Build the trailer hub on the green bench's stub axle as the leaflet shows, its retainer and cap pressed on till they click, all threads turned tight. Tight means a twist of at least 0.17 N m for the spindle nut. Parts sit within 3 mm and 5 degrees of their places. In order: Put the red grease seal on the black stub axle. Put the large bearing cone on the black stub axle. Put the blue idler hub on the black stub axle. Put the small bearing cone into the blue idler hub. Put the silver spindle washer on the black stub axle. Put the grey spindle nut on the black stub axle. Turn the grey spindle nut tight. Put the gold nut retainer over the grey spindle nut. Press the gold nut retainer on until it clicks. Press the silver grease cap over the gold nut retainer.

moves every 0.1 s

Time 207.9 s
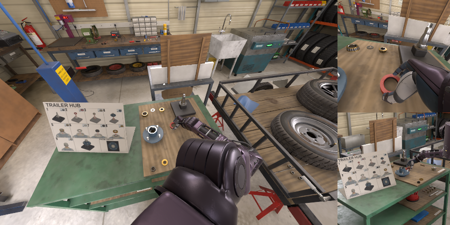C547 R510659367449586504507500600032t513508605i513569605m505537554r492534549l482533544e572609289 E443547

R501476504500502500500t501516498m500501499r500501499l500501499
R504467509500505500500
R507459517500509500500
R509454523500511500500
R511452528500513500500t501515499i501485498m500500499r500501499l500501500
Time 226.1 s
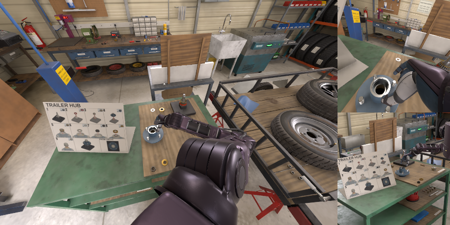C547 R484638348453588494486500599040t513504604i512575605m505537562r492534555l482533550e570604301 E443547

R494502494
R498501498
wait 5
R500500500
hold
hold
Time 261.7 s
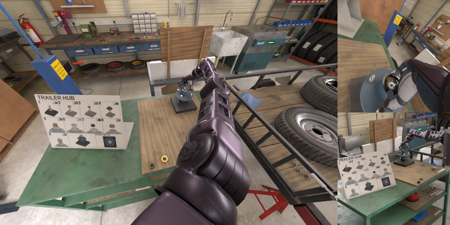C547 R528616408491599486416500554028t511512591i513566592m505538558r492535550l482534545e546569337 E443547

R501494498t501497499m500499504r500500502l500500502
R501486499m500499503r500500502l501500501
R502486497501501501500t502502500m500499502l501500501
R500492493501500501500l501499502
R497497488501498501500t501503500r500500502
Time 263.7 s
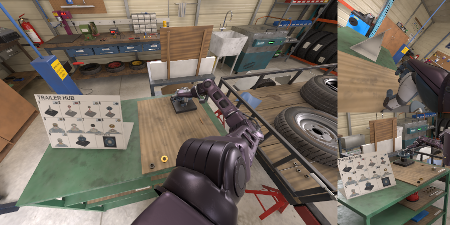C547 R513617369463593499410464524026t513513591i513566592m505536562r492534556l482533550e574596305 E443547

R477516450503484508500e508511476
R477516449502484505500e505510479
R476517449502484501500
R475517449502484496500
R475516450502485492500
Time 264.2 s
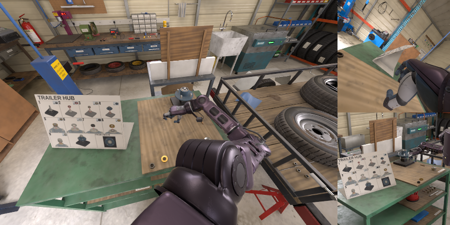C547 R503624346458591494409458500026t513513591i513566592m505536562r492534556l482533550e577601295 E443547

R475516450502485489500
R476515451503486487500
R476514452504487486500
R477514453505487486500
R476515453505487486500
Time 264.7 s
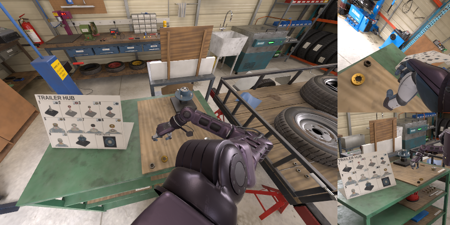C547 R492633319483598493405482474026t513513591i513566592m505536562r492534556l482533550e577597298 E443547

R476514453505489487500
R477513453505490489500
R481510457504492492500
R486507468
R490505480
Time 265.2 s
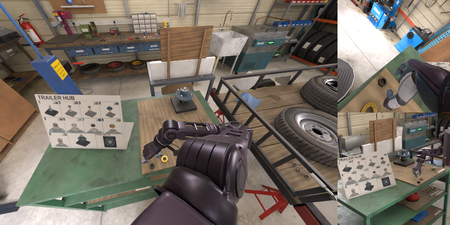C547 R483639298500600500409500459026t513513591i513566592m505536562r492534556l482533550e569600307 E443547

R495502491500499500500
hold
hold
hold
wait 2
R498501500
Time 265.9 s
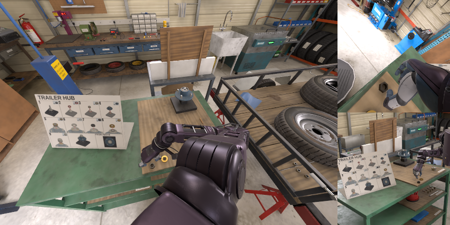C547 R482640296500600500409500458026t513513591i513566592m505536562r492534556l482533550e567602307 E443547

hold
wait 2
Ri500501501
Rt501497506i499505507
Rt502490512i498513512
Rt502482512i500516511
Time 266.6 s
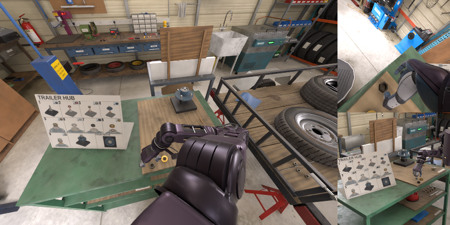C547 R481640296500600500409500458037t515507600i512576602m505536562r492534556l482533550e567602307 E443547

Rt499481507i501516505
Rt498487501i501509500
hold
Rt499497499
Ri500501500
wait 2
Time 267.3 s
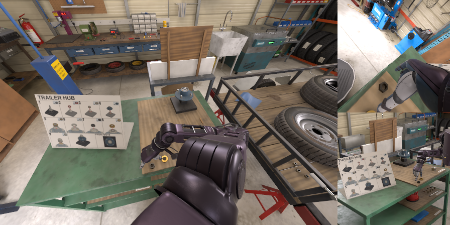C547 R481640296500600500409500458061t513489603i513589604m505536562r492534556l482533550e567602307 E443547

hold
R500505500t500516502i500490502
R501509500t500518502i500488502
R501511500t500515501i500487501
R500511500t500511500i500489500
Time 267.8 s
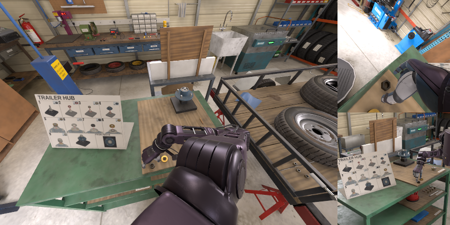C547 R482643296500600500409500458037t513506605i513575606m505536562r492534556l482533550e568602306 E443547

R499511500t500505500i500490500
R499511499t500507500i500490500
R499510499t500505500i500499500r500500499
R499509500t500502500i500497500r500500499
R499505500t500499500i500497500
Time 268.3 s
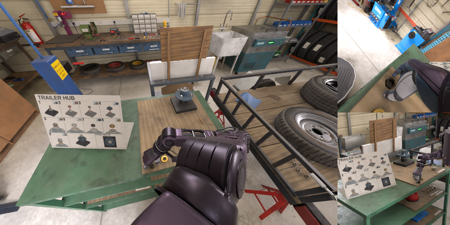C547 R482648296500600500409500458026t513514605i513567606m505536562r492534555l482533550e568604304 E443547

Rt500504499i500490499m500500499
R500502500t500511498i501484497m500500497r500500497l500500498
Rt501515497i502482496l501500498
Rt501514497i502485496m500500497
Rt501512498m500500497r500500498l501500498
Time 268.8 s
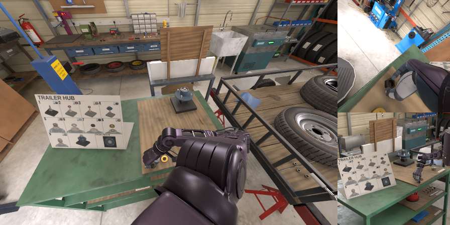C547 R482648297500600500409500458012t513521603i514553604m506536559r492534552l483533548e568604304 E443547

Ri501491498r500500498
Rm500500497r500500498l500500498
Rt501513497i501489497r500500498l500500498
Rm500500497r500500498
hold
Rt501514497i502488497m500501498r500501498l500501499
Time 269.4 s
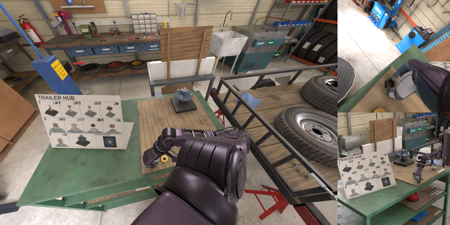C547 R482648297500600500409500458011t513521604i513553604m506536554r492534549l483533545e568604304 E443547

R499500499
R499496499
R500490501
R503482509499502501500r499501499l500501499
R507475519499504503500
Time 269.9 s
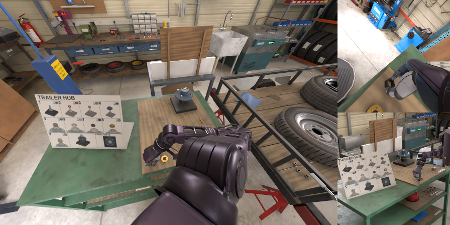C547 R483643299499600499408499460011t513522604i513553605m506537553r492535547l482534543e569601306 E443547

R512472530497508507500e522477496
R516472538496511511500e526482482
R519475541496513513500e524490474
R519477542497513514500e518498472
R518480542497514514500
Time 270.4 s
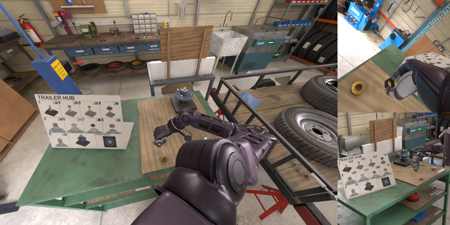C547 R491630319478597495405477479011t513522604i513553605m506537553r491535547l482535543e580594298 E443547

R518481542498514514500
R519483542499515513500
R519482543500516511500
R519483545500517509500
R519483547500518506500
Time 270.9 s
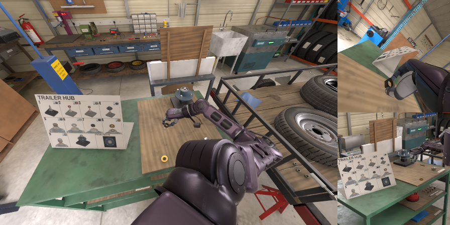C547 R500620341458591502409458506011t513522604i513553605m506537553r491535547l482535543e581598290 E443547

R520483549500519503500
R519483549500518499500e501488516
R518484549500518495500
R518485548498518491500
R517487547497517489500e497479528
